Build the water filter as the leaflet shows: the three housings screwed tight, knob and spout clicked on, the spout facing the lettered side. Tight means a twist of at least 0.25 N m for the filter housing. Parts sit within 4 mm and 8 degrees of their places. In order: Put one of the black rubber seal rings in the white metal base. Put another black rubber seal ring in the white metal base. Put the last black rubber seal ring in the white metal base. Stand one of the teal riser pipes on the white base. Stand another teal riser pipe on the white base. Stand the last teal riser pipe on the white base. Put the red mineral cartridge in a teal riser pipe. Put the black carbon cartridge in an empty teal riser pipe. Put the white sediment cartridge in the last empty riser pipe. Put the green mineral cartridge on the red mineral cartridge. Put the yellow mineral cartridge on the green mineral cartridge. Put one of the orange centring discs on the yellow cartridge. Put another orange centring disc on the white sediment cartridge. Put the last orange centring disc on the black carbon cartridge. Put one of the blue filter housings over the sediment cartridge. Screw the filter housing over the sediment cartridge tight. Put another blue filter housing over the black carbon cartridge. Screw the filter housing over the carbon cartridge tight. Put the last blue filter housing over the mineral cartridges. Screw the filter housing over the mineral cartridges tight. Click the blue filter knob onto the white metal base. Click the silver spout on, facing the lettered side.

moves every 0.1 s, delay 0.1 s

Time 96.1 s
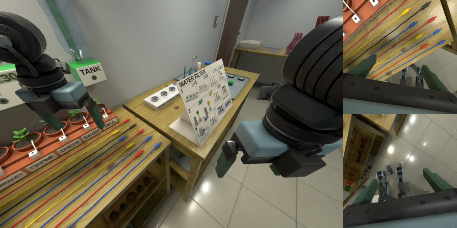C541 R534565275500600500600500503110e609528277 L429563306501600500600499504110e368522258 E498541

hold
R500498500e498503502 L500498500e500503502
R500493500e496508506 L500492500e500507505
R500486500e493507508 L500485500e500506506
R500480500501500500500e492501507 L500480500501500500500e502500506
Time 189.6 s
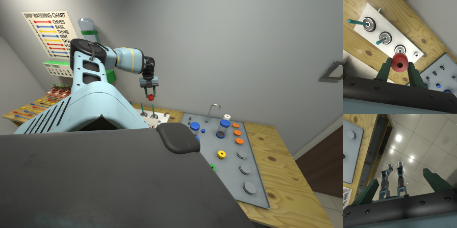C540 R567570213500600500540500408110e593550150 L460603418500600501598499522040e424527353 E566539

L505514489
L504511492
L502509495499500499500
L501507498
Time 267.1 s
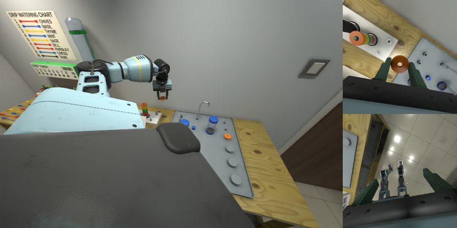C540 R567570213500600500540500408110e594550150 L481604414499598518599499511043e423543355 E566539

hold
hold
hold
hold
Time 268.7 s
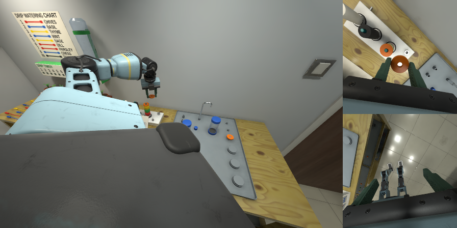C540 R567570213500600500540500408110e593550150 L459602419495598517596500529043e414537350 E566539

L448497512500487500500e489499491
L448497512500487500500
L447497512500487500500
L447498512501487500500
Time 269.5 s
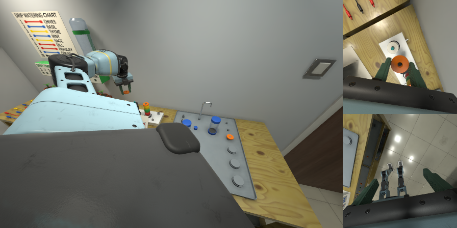C540 R567570213500600500540500408110e593549150 L413601430490599514578499563043e409536346 E566539

L485514504500495500500
L494509502500498500500
hold
hold
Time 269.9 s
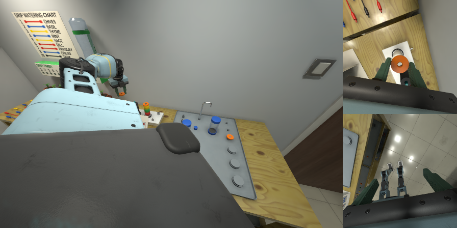C540 R567570213500600500540500408110e593549150 L405606432489598513572499569043e412539348 E566539

hold
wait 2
L501501499
hold
hold
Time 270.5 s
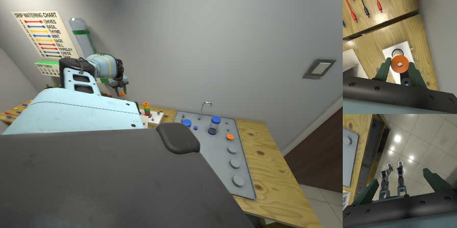C540 R567570213500600500540500408110e593549150 L405606432489598513572499569043e412539348 E566539

hold
L501509498
L502518496
L503519496501500500500e495505497
L502515496
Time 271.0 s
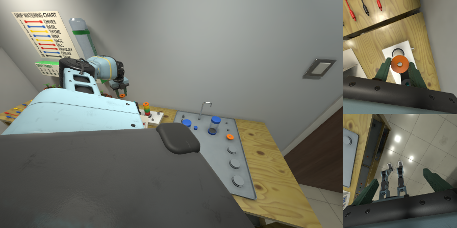C540 R567570213500600500540500408110e593549150 L406610431488598513572499569043e411540348 E566539

L501510498
L500507500
L500506500
L500505500
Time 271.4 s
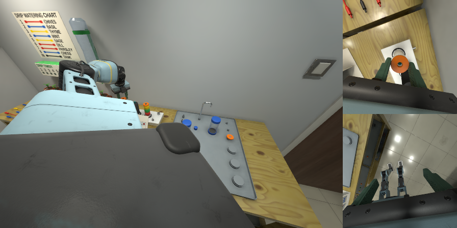C540 R567570213500600500540500408110e593550150 L406615430488598514572499569043e411541348 E566539

L500505500
L500505500
hold
hold
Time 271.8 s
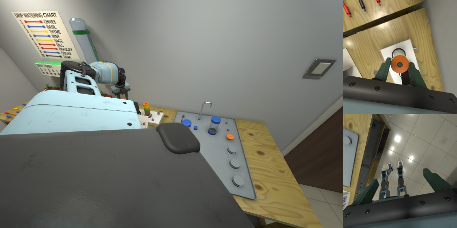C540 R567570213500600500540500408110e593550150 L406617430488598514572499569043e411542348 E566539

hold
L500502500
L500505499
hold
L501503500500500500512
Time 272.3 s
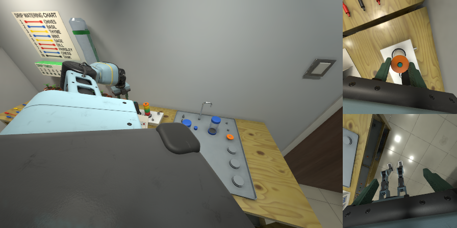C540 R567570213500600500540500408110e593549150 L406618430488598514572499569043e411542348 E566539

hold
hold
hold
hold
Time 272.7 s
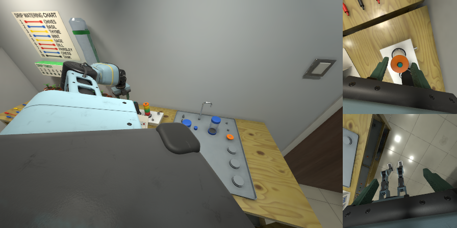C540 R567570213500600500540500408110e593549150 L406619430488598514572499569055e411542348 E566539

hold
L499487500
L501474500
L510471496500503500500
L522475492500506500505
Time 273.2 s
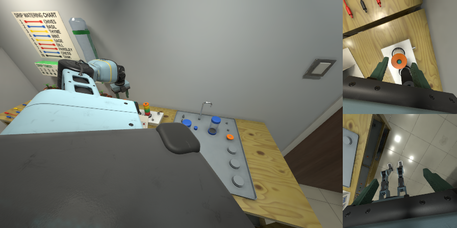C540 R567570213500600500540500408110e593549150 L407612429488598514572499569055e410540347 E566539

L537483488500508500500e491490492
L547492485500509500500
L551498484500510500500
L552501484499510500500
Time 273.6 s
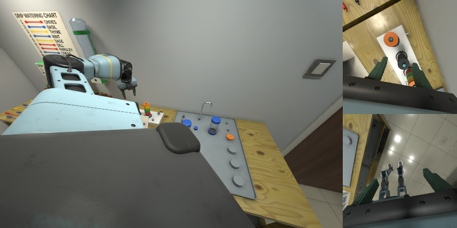C540 R567570213500600500540500408110e593550150 L424606424490598516581499559060e407536344 E566539

L552502484499510500500
L552502483500510500500e506503506
L552502483500510500500e507506507
L552501484500510500500
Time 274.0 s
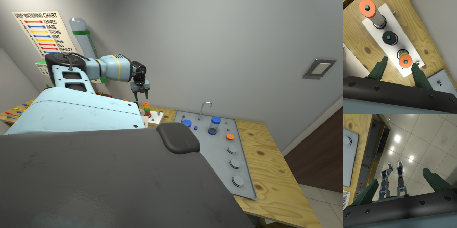C540 R567570213500600500540500408110e593550150 L447607416492598517589499546060e408535345 E566539

L552502484499510500500
L552502484499510500500
L552502484500510500500
L552501483500510499500
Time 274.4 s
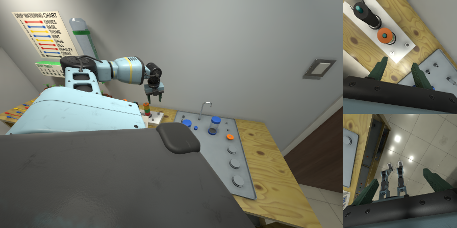C540 R567570213500600500540500408110e593550150 L470607409494598517595500532060e414538350 E566539

L552501483500510499500
L552502484500510500500
L552502484500510500500
L552502483500510500500
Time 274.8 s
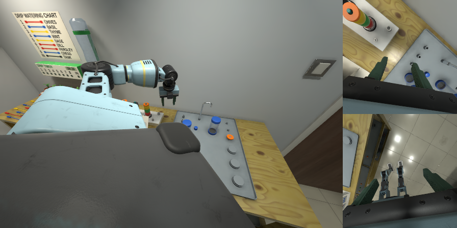C540 R567570213500600500540500408110e593550150 L493608402497598518599500517060e424544356 E566539

L552502483500510500500
L552502484500510500500
L552501484500510500500
L552501483500510500500e542515507
